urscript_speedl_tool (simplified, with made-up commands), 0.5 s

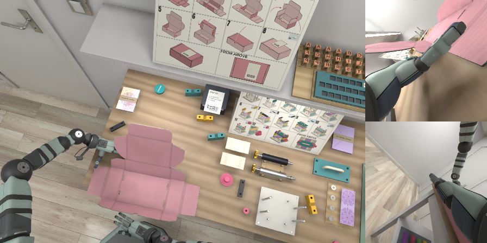R -234 1219 -28, -38 91 18, -81 -41 41, 23, tips 47 87 63, 23 121 81, 4 126 89, -15 119 85. L -331 1218 302, 31 95 -5, -93 32 18, 81, tips 103 -3 29, 23 -122 80, 4 -128 86, -15 -122 82. Base. Camera 1980, -1 94 35, 100 1 0

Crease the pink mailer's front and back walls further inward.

right: speedl(in_tool([0.000, 0.000, 0.000, 0.00, 0.00, 0.00]), a=5)
right: rq_move(182)
right: set_thumb([0.000, 0.000, 0.000])
right: set_index([0.000, 0.000, 0.000])
right: set_middle([0.000, 0.000, 0.000])
right: set_ring([0.000, 0.000, 0.000])
left: speedl(in_tool([0.003, -0.047, 0.017, 0.01, 0.01, 0.01]), a=5)
left: rq_move(0)
left: set_thumb([0.000, 0.000, 0.000])
left: set_index([0.000, 0.000, 0.000])
left: set_middle([0.000, 0.000, 0.000])
left: set_ring([0.000, 0.000, 0.000])
set_base([0.000, 0.000, 0.000])
